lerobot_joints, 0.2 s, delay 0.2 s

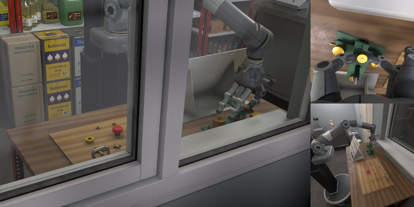R joints -18 62 -12 50 -12 82 70, 780 167 952, 0 0 -100, 8 -100 0, 29, tips 0 -27 157, 30 118 162, 0 25 160, -30 118 162. Torso joints 802. Base. Camera 1800 -945 1641, -75 51 -43, 54 84 6
{"j1.pos": -17.9, "j2.pos": 62.1, "j3.pos": -11.5, "j4.pos": 49.9, "j5.pos": -12.4, "j6.pos": 81.6, "j7.pos": 70.3, "grip.pos": 19, "thumb_x.pos": 0.0, "thumb_y.pos": -27.4, "thumb_z.pos": 157.5, "index_x.pos": 30.3, "index_y.pos": 118.3, "index_z.pos": 162.1, "middle_x.pos": 0.0, "middle_y.pos": 25.0, "middle_z.pos": 160.2, "ring_x.pos": -30.3, "ring_y.pos": 118.4, "ring_z.pos": 162.2, "t1.pos": 801.6, "forward.pos": 0.0, "left.pos": 0.0, "turn_left.pos": 0.0}

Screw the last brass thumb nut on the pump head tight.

{"j1.pos": -17.3, "j2.pos": 61.9, "j3.pos": -10.0, "j4.pos": 50.0, "j5.pos": -13.8, "j6.pos": 81.4, "j7.pos": 62.5, "grip.pos": 19, "thumb_x.pos": 0.0, "thumb_y.pos": -26.8, "thumb_z.pos": 157.6, "index_x.pos": 30.3, "index_y.pos": 123.6, "index_z.pos": 157.2, "middle_x.pos": 0.0, "middle_y.pos": 25.2, "middle_z.pos": 160.1, "ring_x.pos": -30.3, "ring_y.pos": 123.8, "ring_z.pos": 157.3, "t1.pos": 801.6, "forward.pos": 0.0, "left.pos": 0.0, "turn_left.pos": 0.0}
